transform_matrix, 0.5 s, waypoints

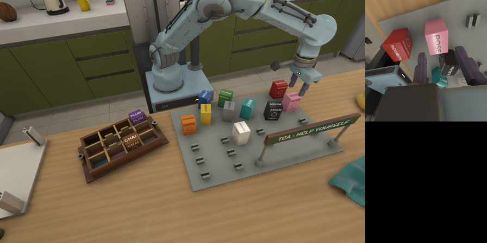R 421 428 110, 0 0 -100, 100 -2 0, 46. Base. Camera 899 -95 555, -68 13 -72, 24 97 -6
matrix: 0.023 1.000 0.004 0.421 1.000 -0.023 -0.001 0.428 -0.001 0.004 -1.000 0.110; gripper: 0.046
base: 0.000 0.000 0.000

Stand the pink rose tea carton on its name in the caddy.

matrix: 0.025 1.000 0.005 0.425 1.000 -0.025 0.001 0.429 0.001 0.005 -1.000 0.075
